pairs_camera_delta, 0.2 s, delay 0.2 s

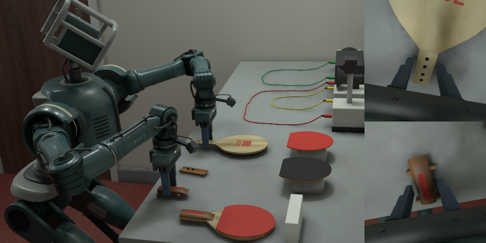R -35 182 1505, 7 93 35, -28 35 -89, 43. L 85 63 1802, 7 93 37, -27 37 -89, 43. Base. Camera 723, -7 -93 -35

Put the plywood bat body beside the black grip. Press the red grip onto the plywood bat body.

R: position x=+0 y=+0 z=+0 grip=-43 | L: position x=+0 y=+0 z=+0 rotation rx=+0.0 ry=+0.0 rz=-0.1 grip=-43
